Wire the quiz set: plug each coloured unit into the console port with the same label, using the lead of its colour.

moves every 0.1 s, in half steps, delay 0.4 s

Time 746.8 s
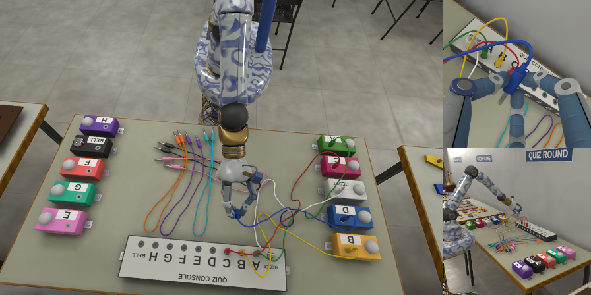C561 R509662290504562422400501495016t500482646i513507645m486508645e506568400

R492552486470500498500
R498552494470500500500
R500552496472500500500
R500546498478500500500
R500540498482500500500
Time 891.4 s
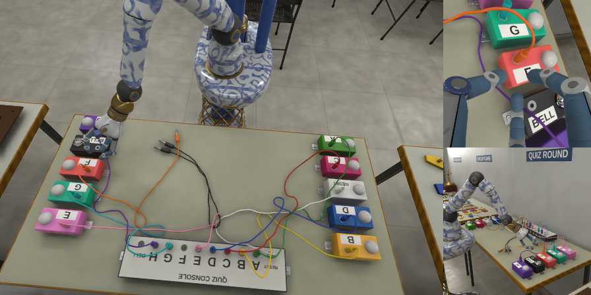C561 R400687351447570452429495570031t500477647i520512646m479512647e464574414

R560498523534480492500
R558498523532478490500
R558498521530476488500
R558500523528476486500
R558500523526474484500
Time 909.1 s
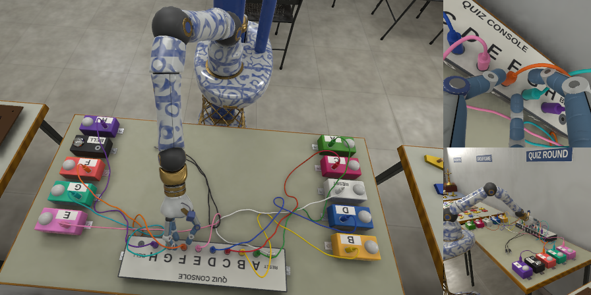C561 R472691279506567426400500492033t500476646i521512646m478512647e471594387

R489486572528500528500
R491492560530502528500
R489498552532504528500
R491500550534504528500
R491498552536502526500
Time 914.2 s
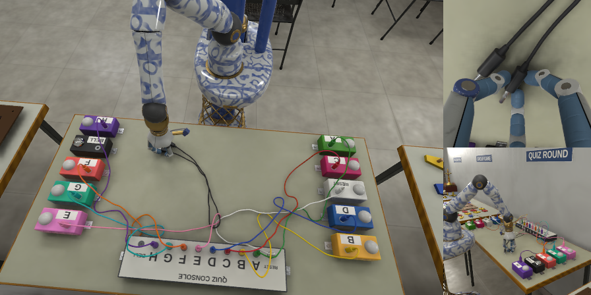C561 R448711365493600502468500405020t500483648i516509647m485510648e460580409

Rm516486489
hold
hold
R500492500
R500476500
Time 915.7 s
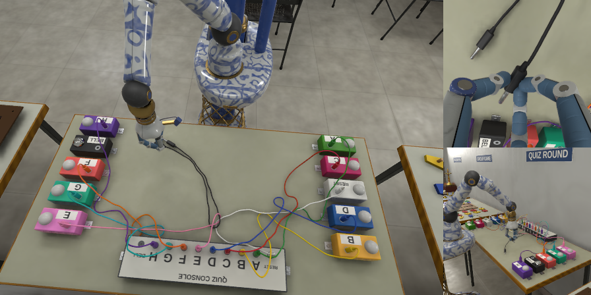C561 R446687357504600494465496407008t500483646i507508642m495508643e459574423

R477488422476510468500
R477498418476512468500e446584477
R477504414478514468500e452590471
R477506412478516468500
R477506410478518470500
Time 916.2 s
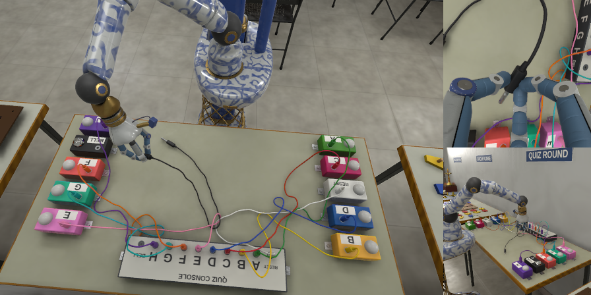C561 R441672336532591474454490412008t500483646i507508642m495508643e446584424

R477506408478518472500
R481508408478520474500
R487514408478522476500
R497520420480522476500
R505524432480520478500
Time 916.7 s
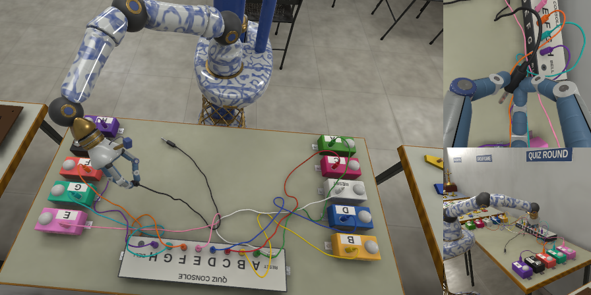C561 R436672313551572453441490420008t500483646i507508642m495508643e436607415

R513528448478520478500
R517532462478522476500
R518532470478520474500
R518532470478518474500
R518530470480514478500
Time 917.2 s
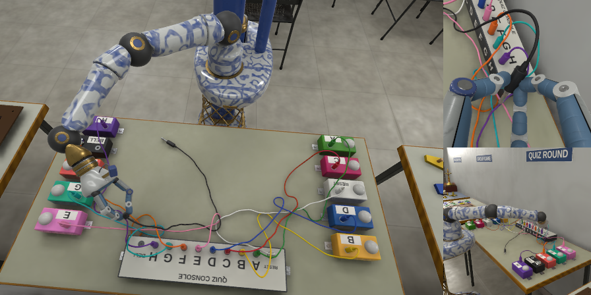C561 R434675291555551434426492433008t500483646i507508642m495508643e437627403

R516526474484510482500
R514518482490506488500
R508512488494504494500
hold
R502502498
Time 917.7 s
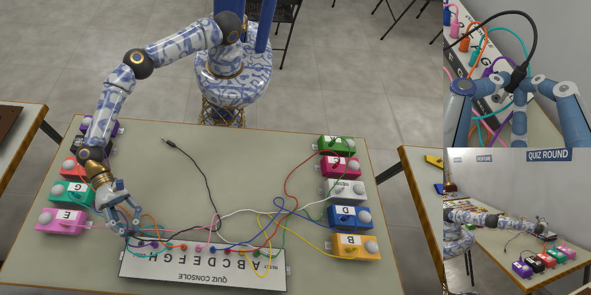C561 R438682282551525418415499447008t500483646i507508642m495508643e435642406

Rt500518491i490490492
hold
R500500500
R500504498m512488491
R500512496498500498500
R500520496496500496500
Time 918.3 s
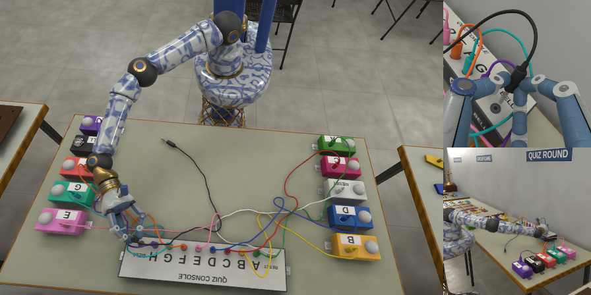C561 R440684279550518415414501449008t500483646i506508642m495508643e437648404

R500526496496500496500
R500524496i489490492
R500520498
R500516500
R498514500
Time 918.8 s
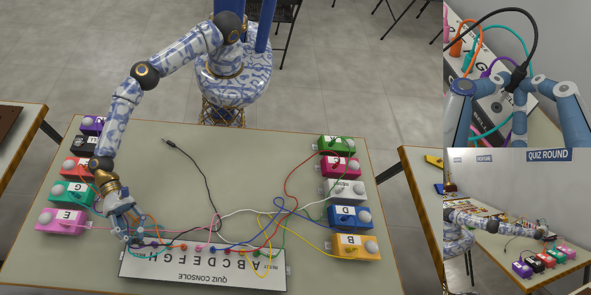C561 R440688278550516415414502449008t500483646i507508642m495508643e438651403

R500510500
R500506500
hold
hold
hold
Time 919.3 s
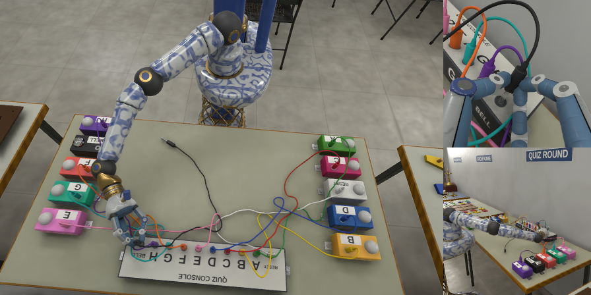C561 R440692278550515415414502449008t500483646i507508642m495508643e441655401

hold
hold
hold
R500500502502500500500
R498500504504500502500t500524487i483486486m518484484
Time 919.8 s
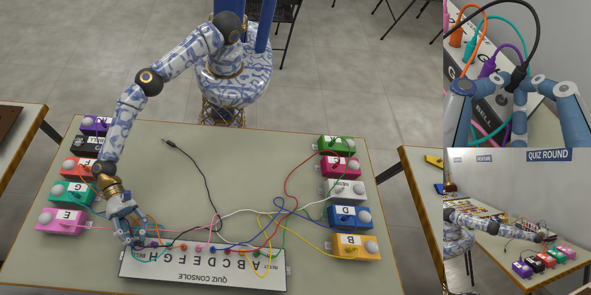C561 R440693278550515415414502449008t500483646i507508642m495508643e441655400

R498498506512500508500t500525485i481485484m520483482
R498498506520500512500
R498500504526500514500i481485484
R498506502528500516500t500525486
R498508500526500516500
R498510502522500512500
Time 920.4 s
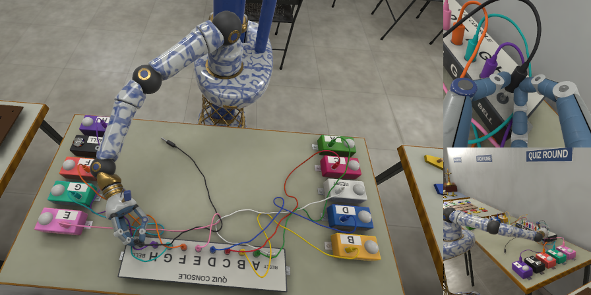C561 R440693278550522416414502449008t500483646i506508642m496508643e440653401

R498512502514500508500
R498510500508500504500
R500506500
hold
R498504502
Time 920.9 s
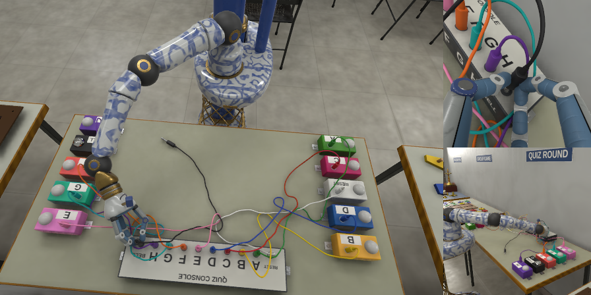C561 R440695279546544423414502450008t500484646i506508642m496508643e440641398

hold
R500500500500500500500
hold
hold
hold
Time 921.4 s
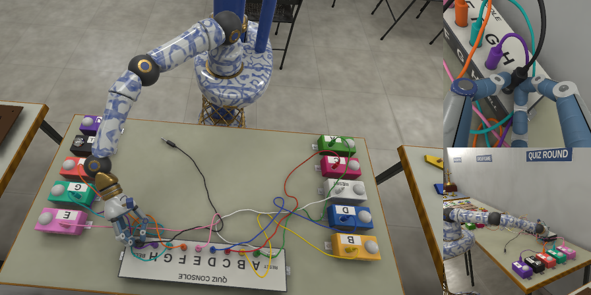C561 R440696279545546424414502450008t500484646i506508642m496508643e441640397

R500500500
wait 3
Rm521484482
Rt500522488i484487487m517486485
R498502502t500510495i495494497m504494495
R498504502t500497500i509501503m490502502
Rt500494500i513504504m485505503
Rt500493500i514504504m483505504
Ri513503504m481505505
Rt500498500i505501501m479504505
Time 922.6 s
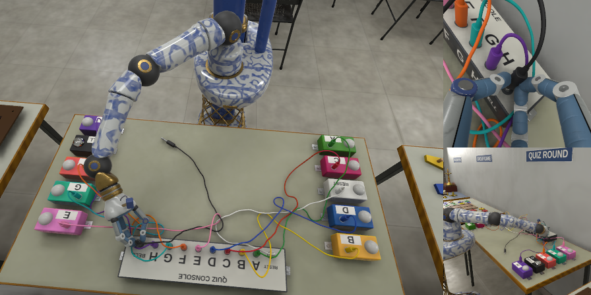C561 R440696279545546423413502450008t500484646i507508642m496508643e441640398

Rt500501500i501500500m479504505
Ri498499499m477504505
R496504502m476505505
R496498502504500502500m475505505
R496488502508500504500m475505505
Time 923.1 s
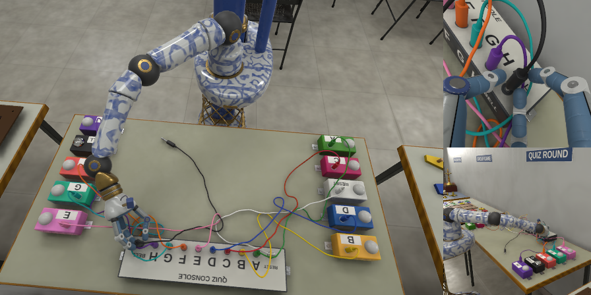C561 R440696279545546423414502450026t500476646i522512647m490510643e441640397

R496474500514500508500m476505504
R498462500522500512500m481505503
R502460498524500516500
R504466496522500514500m496504500
R506478496516500510500t500504500i496498500m510500498
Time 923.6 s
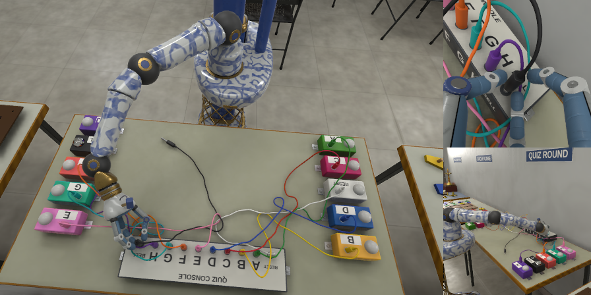C561 R440694278545548425414501449030t500477646i520511646m480511646e441637397

R510490496510500506500m513499497
R510496498t500504500i496498500m511498498
Rt500504500i496498500m507498499
R502500500t500504500i496498500m505498499
Rt500504500i496498500m505498500
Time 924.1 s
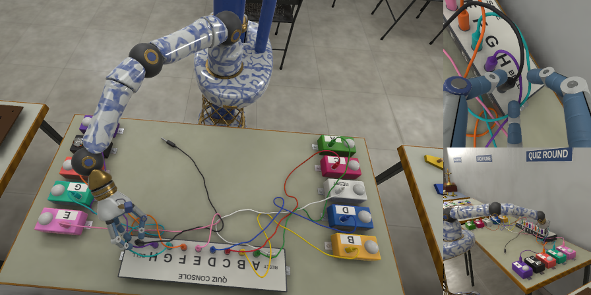C561 R440686278538566435414500450040t500478646i519511646m464516649e447624392

Rt500504500i496498500m504498500
R502502498t500504500i496498500m504498500
R502504498t500504500i496498500m504497500
R500508500t500504500i496498500m504497500
R500514500t500504500i496497500m500499500
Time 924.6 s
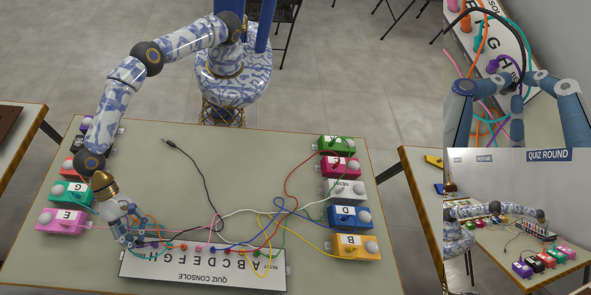C561 R441686278537567436414500450022t500485646i513508646m477513646e448623391

R500524500t500504500i495497500m499500500
R500534500t500499500i495497499
R500540500t500500499i497498499m500499500
R500538498t500507497i488493493m510494496
R500534498t500510496i484492490m514491494
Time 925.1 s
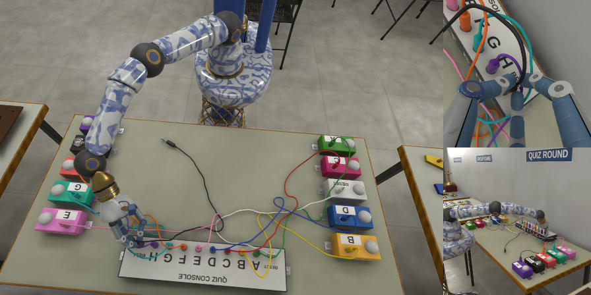C561 R441687278537567436414500450012t500490646i509505647m482511647e448624391

R502524498t500508497i487493492m511493495
Rt500508496i486493491m512492494
Rt500509496i485492491m513491494
Ri484491490m514490493
Rt500510495i483491489m515489492
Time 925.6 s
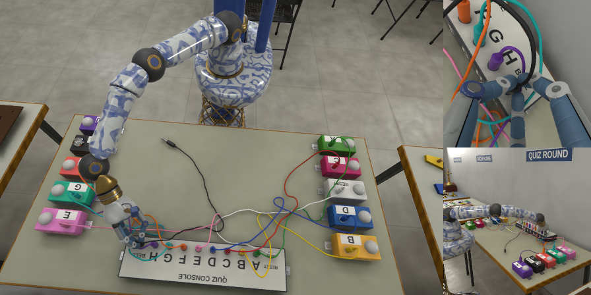C561 R441693278538567436414500450011t500492646i509504648m481512647e448628390

Rt500507496i487493491m513490494
R500514498t500497499i497499496m507494497
R500510498t500488501i508505498m500498499
R500504496t500485502i511507499m498499500
R500500498t500485503i512508500
R500498498t500487502i507505501
R496496502t500497500
R494498506t500501499
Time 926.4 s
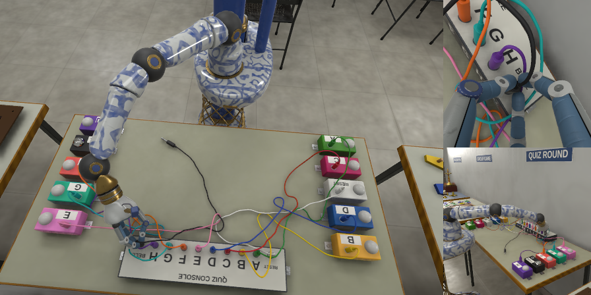C561 R441693278537567436414500450013t500490644i510505646m482512646e448628390

R488498518
R482494534t500502500
R475484556502498502500
R473472576506496506500
R483468592512494512500
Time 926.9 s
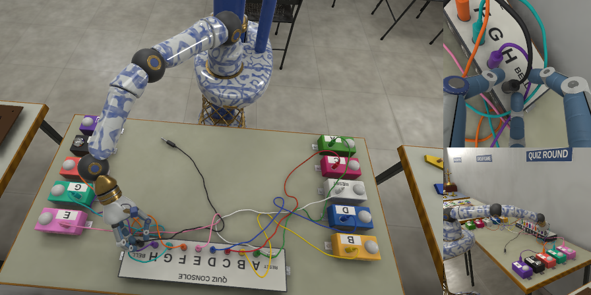C561 R440693278537567436414500450032t500475647i520512646m480511646e448628390

R497470602518492516500
R511478604524488520500
R523486600528486524500e527406538
R529492596528486526500
R533496596528486524500
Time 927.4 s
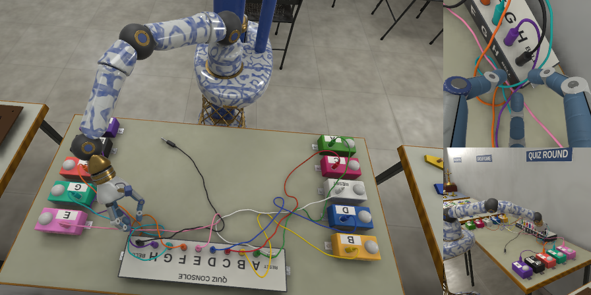C561 R435688294535571439415498448031t500477647i520512647m480511646e441614403

R535498598530484524500
R535498598530484522500
R535502598528484520500
R535506598526484520500
R533518596526484518500
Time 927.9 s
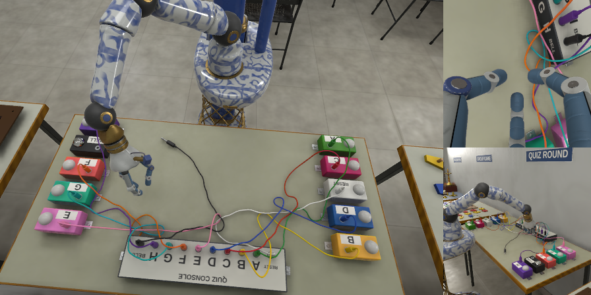C561 R440685321524588459422492438031t500477647i520512647m480511646e448589414

R533532594526484516500
R533544594524484516500
R533550592524484518500
R529552578522486516500e528494478
R523550562518488514500e520502472
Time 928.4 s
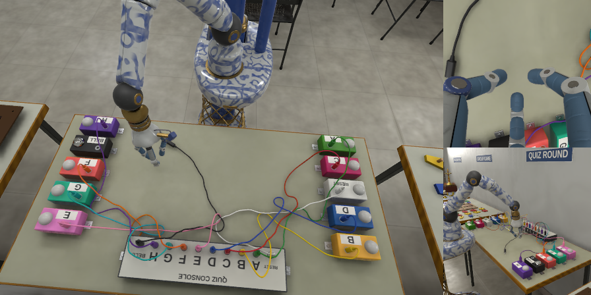C561 R448687347510598482433494426031t500477647i520512647m480511646e462573418

R515542544512492510500
R510526522506496506500
R504514508
hold
hold
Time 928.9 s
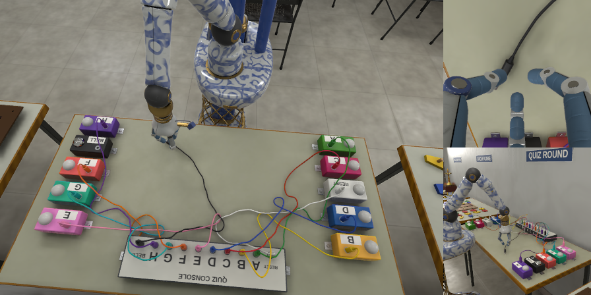C561 R455700370497600501444499417031t500477647i520512647m480511646e470570415

R498500500
R494504500
R488508500
R482516500502498500500
R480524502502496500500
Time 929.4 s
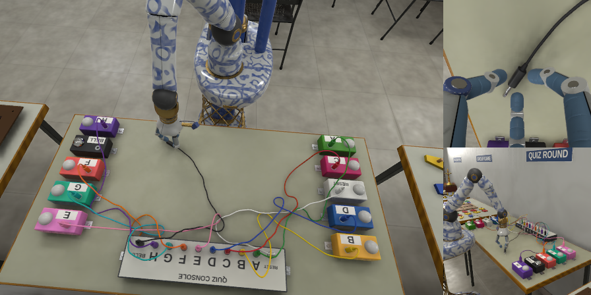C561 R456703373494600504445500416031t500477647i520512647m480511646e472571412

R486526500
R494524500
R498520500
R498514500t500503500i498499500m502499500
R500506500t500508500i493496500m507496500
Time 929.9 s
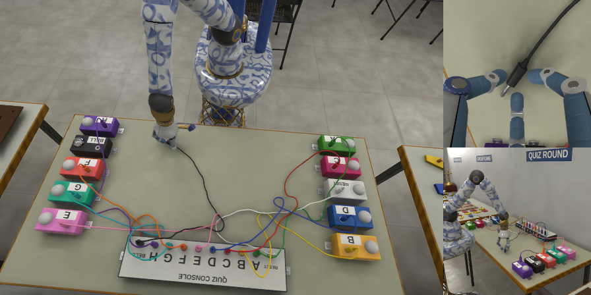C561 R453707373494600505447501415031t500477647i520512647m480511646e469573410

R500504502t500512500i491495500m510494500
R498506502t500505500i491495501m506496500
R498506502t500503498i497498498m504497497
Rt500510494i490493493m512492492
Rt500517490i483490488m519488487
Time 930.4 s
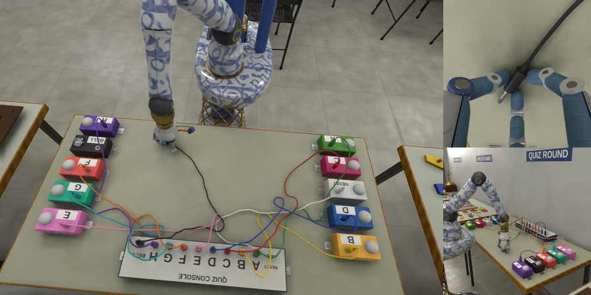C561 R452711373494600504447500415023t500481647i518510646m483510647e467576407

Rt500518490i481489488m519488487
Rt500517491m518487488
Rt500516492i484488490
hold
hold
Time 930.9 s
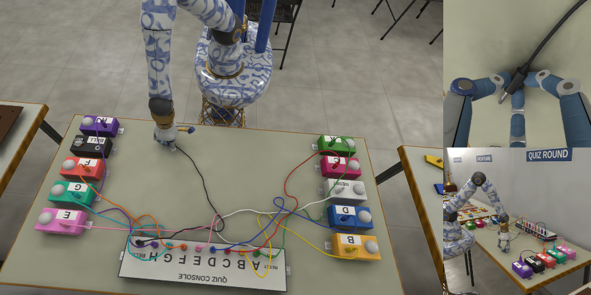C561 R452711373494600504447501415017t500484646i514509645m487509646e467576407

R498494500
R498480500m516486489
R500458500
R498440500498502500500
R490426500494508502500
R480418498490514502500i485487491m516486489
R472416498484520502500
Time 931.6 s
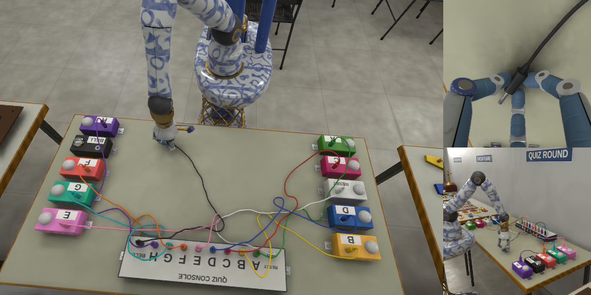C561 R452708373494600504447501415016t500483646i513509644m488509645e468575408

R462416497480526504500
R460420497478530506500
R460420495476530506500
R460428497476530506500t500517491i485487490m515485489
R458438497476530506500
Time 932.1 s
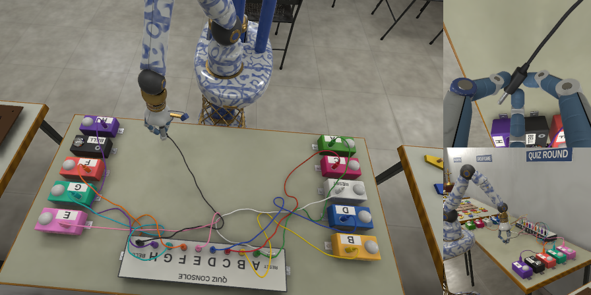C561 R447688372492600496437492423016t500483646i513508645m488508645e474565422

R458456495476530508500
R460472495476528508500
R460488497476528508500
R460496497476528510500
R460500495476528510500
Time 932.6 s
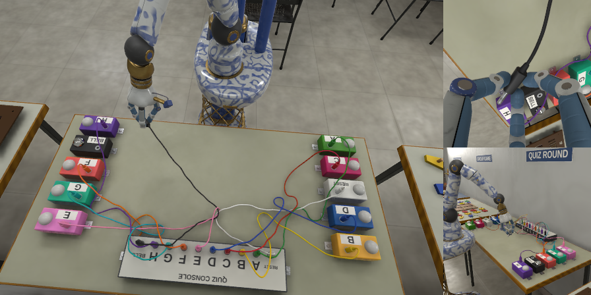C561 R436669371483596478420474447016t500483646i513508645m487508645e484557434

R462502497474528510500t500518491i486487490m514485490
R460502497472526510500
R460502497472524510500
R458502495472524508500
R460502495470522508500
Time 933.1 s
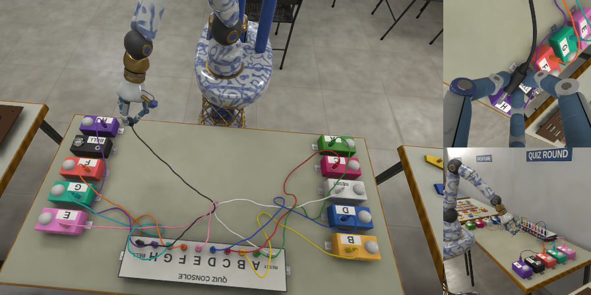C561 R425667369469588464412459476016t500483646i513508645m487508645e486557437

R460502497468522506500e466510502
R460502497466520504500e462514501
R460502495466518504500e454518503
R460504497466516504500i487488491m513485490e450522505
R460504497466518502500e448524505
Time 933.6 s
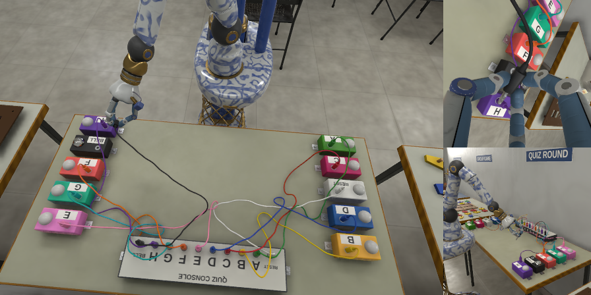C561 R414667368453574451414450508016t500482646i514507645m487507645e481558436

R460504495464518500500e446528505
R458502495464518500500
R460504495466516502500
R460506495466518500500
R462510495466518500500t500519490m512484490
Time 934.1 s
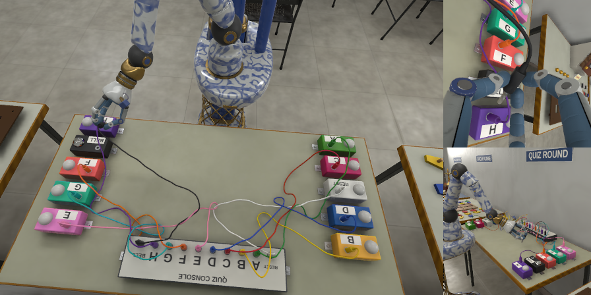C561 R403668366443556440418456537016t500482647i514507645m487507645e469563437

R468518494466518500500
R474526494466520498500
R484534496468520498500
R492538498468520498500
R496540498472518498500
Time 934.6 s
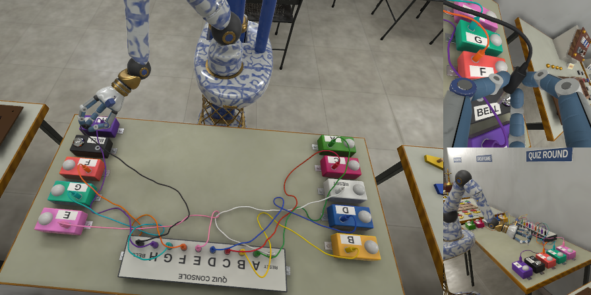C561 R392669365433536435426472561016t500482647i514507645m487507645e455572438

R498540496478516498500
R500536496486510500500
R500530498492506500500t500519491i482490489m519490488
R498522500
R500514500
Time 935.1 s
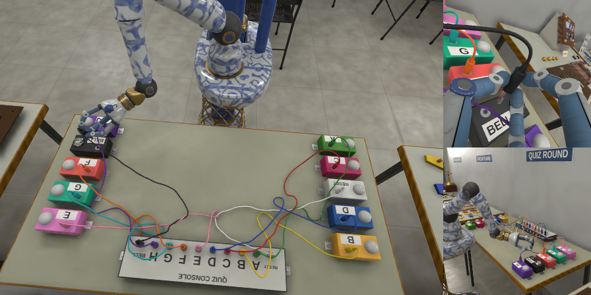C561 R389678364423521440438494578016t500482647i514507645m487507645e440588434

R500506500
hold
hold
hold
hold
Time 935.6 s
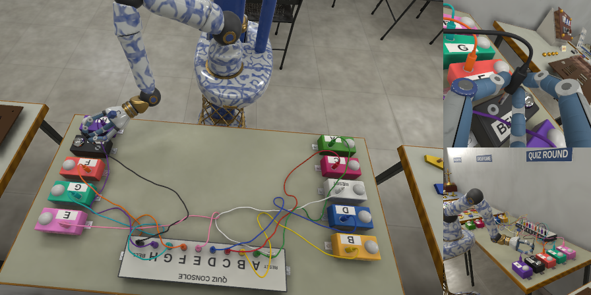C561 R389684363420519442441498581015t500483646i513508645m488509645e435597431

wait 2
R500504500496500500500
R498512500494500500500
R498520500494500498500
R500524500494500498500
R500524500
R498520500
R500516500
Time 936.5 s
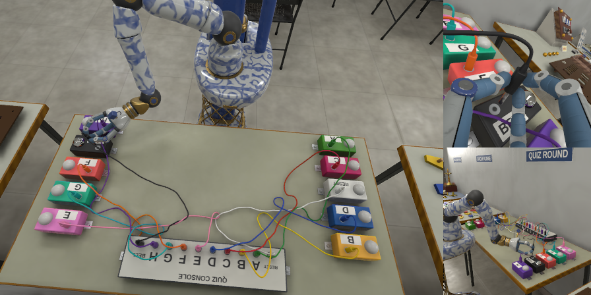C561 R388686363421517442441500581015t500483646i513508645m488509645e434599431

R500512500
R500510500
R500506500
hold
hold
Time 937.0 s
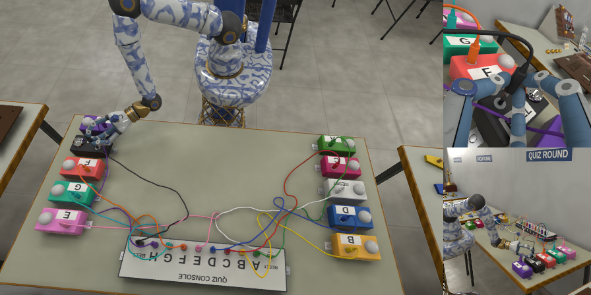C561 R388691363421517441441502581015t500483646i513508645m489509645e431605431

hold
R502500500500500498500t500520489i479487486m521485485
R504500502502500494500t500524486i475484481m525483480
R506500504508500488500t500525485i474484480m526482479
R506500504512500482500
R504502502516500478500m521483481
R500506500518500474500
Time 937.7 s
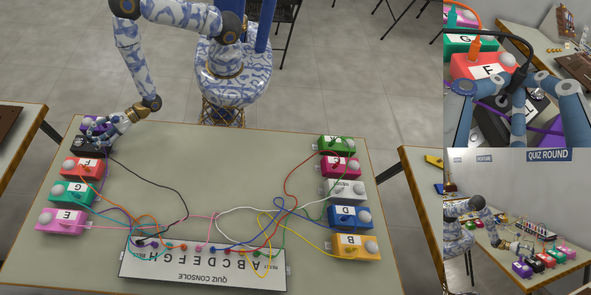C561 R388692363421517441441502581015t500483646i513508645m489509645e431606430

R502508500518500476500
R502510502514500480500
R502512502508500486500
R502510502
R502506502
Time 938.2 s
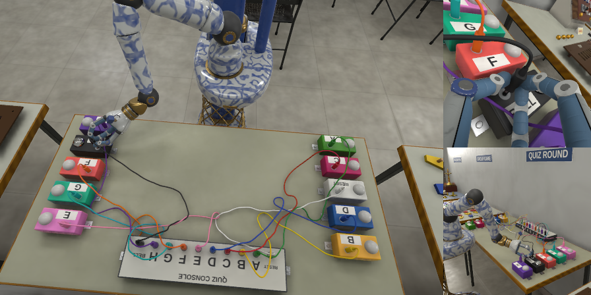C561 R389694364425536445441502581009t500483646i509508643m498508642e435596432

R502504502502500498500
hold
hold
R500500500500500500500
hold
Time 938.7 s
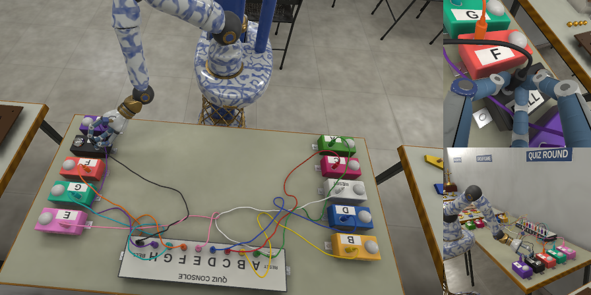C561 R389695364429546447442503581009t500483646i510508643m498508642e437593432

hold
hold
R500500500500500500500
hold
hold
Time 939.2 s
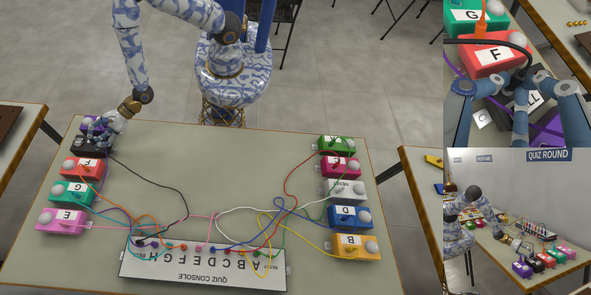C561 R389695364428546447442503581009t500483646i509508643m498508642e438593432

hold
R500500500
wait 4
R502500500t500524487i479486485m514485486
R504504502502500498500t500514493i490492494m504491495
R504504504t500500498i504500501m489500502
R504504504t500494500i510504503m482504505
R502504502t500494500i511504503m482506505
Rt500495501i510504503m482505505
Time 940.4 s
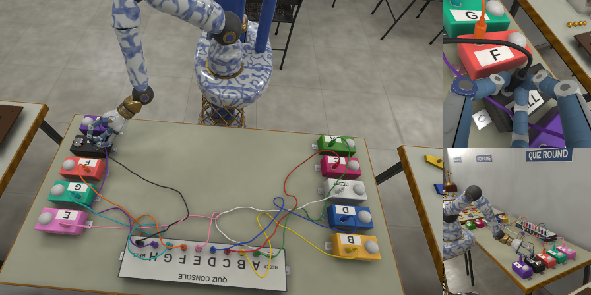C561 R389695364428545447442503581009t500483646i509508643m498508642e437593432

Rt500498500i504502501m483504504
Ri500500501m483503504
Rt500501500i498499500m483503504
R500504502m482504504
R500498504502500498500m482504503
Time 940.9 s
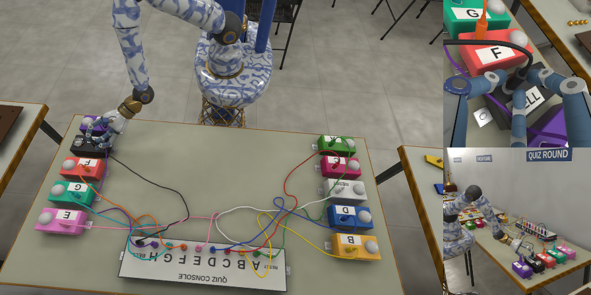C561 R389695364429546447442502581025t500477646i520511646m488510644e438592432

R500488504504500494500m481504503
R500476502508500490500
R498464500514500484500
R498458498516500480500m495502501
R498464498516498480500m509499499
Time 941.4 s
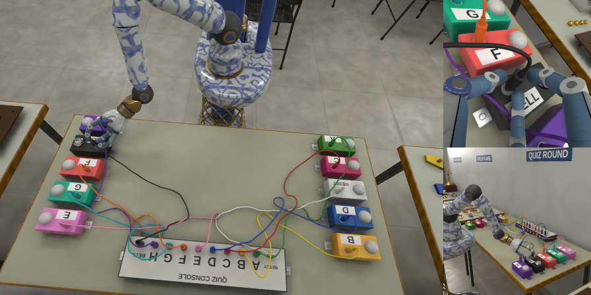C561 R389695364429547448442502581028t500477647i520511647m482511646e439591432

R498474496512498484500t500505500i495497500m511498498
R498486492506500490500m511498498
R496494492t500505500i495497500m508497499
Rt500505500i495497500m506497500
R498500498502500500500t500505500i495497500m505497500
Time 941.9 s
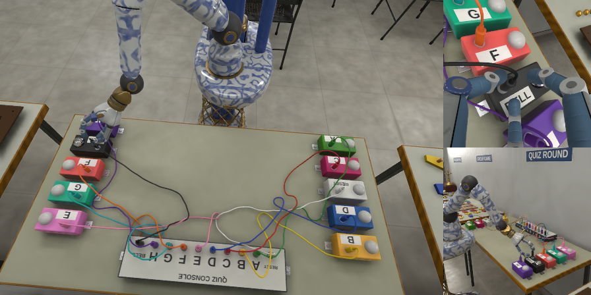C561 R389687364437563454441500581038t500477647i520511647m468514649e449578431

R500500498t500505500i495497500m505497500
R500502498t500505500i494497499m506497499
R498502500t500505500i494497499m501499499
R498504500t500505500i495497500
R498508500t500506499i496497500
